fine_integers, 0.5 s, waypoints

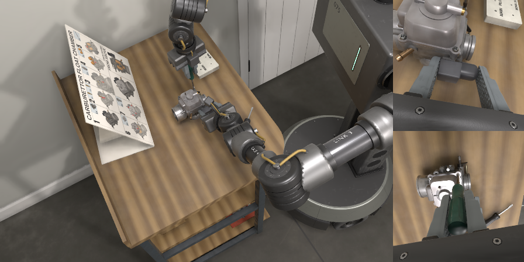R 550 -161 964, 0 0 -100, -94 -34 0, 18. L 523 -86 834, 19 -79 -58, -97 -24 0, 50. Base. Camera 623 654 1989, -3 -50 -86, -96 26 -12
54998,-16058,96365,25737,-17969,10,1788,52312,-8622,83375,18708,-14625,9674,5033,0,0,0

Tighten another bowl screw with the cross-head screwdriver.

55577,-16215,96165,11093,-29349,-10,801,52415,-8605,83403,18552,-14668,9708,4093,0,3,-8
